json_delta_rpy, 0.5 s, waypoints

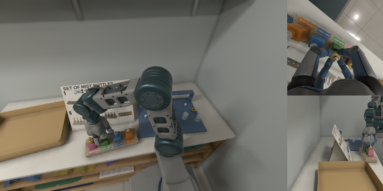R 355 314 117, 0 0 -100, 16 99 0, 24, tips 0 -21 157, 22 0 157, 0 22 158, -22 0 157. Base. Camera 20 148 718, 71 -13 -70, -18 -98 0

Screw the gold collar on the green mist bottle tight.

{"arm": {"position": {"x": -0.4, "y": -0.3, "z": -0.2}, "rotation": {"roll": -0.1, "pitch": 0.0, "yaw": -14.5}, "grip": 0.06, "thumb": {"thumb_x": 0.0, "thumb_y": 13.2, "thumb_z": -6.7}, "index": {"index_x": -19.2, "index_y": 0.0, "index_z": -9.7}, "middle": {"middle_x": 0.0, "middle_y": -21.3, "middle_z": -10.8}, "ring": {"ring_x": 20.2, "ring_y": 0.0, "ring_z": -10.5}}, "base": {"forward": 0.2, "left": 0.0, "turn_left": 0.0}}
